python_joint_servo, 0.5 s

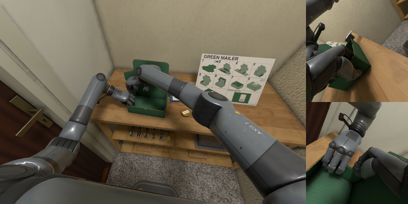R joints 75 1 -65 42 97 -44 -45, 630 218 88, 9 16 -98, 11 98 17, 0, tips 16 41 124, 24 52 125, 6 51 122, -13 48 121. L joints 21 29 -1 84 83 -92 -89, 557 224 39, 18 -29 -94, 14 95 -27, 10, tips 16 -34 123, 25 -60 124, 6 -60 123, -14 -61 120. Torso joints 685. Base. Head 8 50. Camera 121 9 616, 64 9 -76, 14 -99 0
right.servo_j([1.309, 0.019, -1.138, 0.735, 1.691, -0.761, -0.783])
right.gripper.move(0.000)
right.move_thumb(0.016, 0.041, 0.124)
right.move_index(0.024, 0.052, 0.125)
right.move_middle(0.006, 0.051, 0.122)
right.move_ring(-0.013, 0.048, 0.121)
left.servo_j([0.365, 0.506, -0.018, 1.461, 1.445, -1.605, -1.548])
left.gripper.move(0.010)
left.move_thumb(0.016, -0.034, 0.123)
left.move_index(0.025, -0.060, 0.124)
left.move_middle(0.006, -0.060, 0.123)
left.move_ring(-0.014, -0.061, 0.120)
torso.move(0.685)
base.move(0.000, 0.000, 0.000)
head.move(0.141, 0.874)

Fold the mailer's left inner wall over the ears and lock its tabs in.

right.servo_j([1.315, -0.045, -1.112, 0.611, 1.716, -0.780, -0.861])
right.move_thumb(0.018, 0.048, 0.122)
right.move_index(0.024, 0.049, 0.124)
right.move_middle(0.006, 0.051, 0.124)
right.move_ring(-0.013, 0.047, 0.121)
left.servo_j([0.384, 0.506, -0.021, 1.424, 1.446, -1.605, -1.563])
left.gripper.move(0.009)
left.move_thumb(0.017, -0.035, 0.123)
left.move_index(0.025, -0.059, 0.124)
left.move_middle(0.006, -0.059, 0.123)
torso.move(0.684)
head.move(0.143, 0.873)
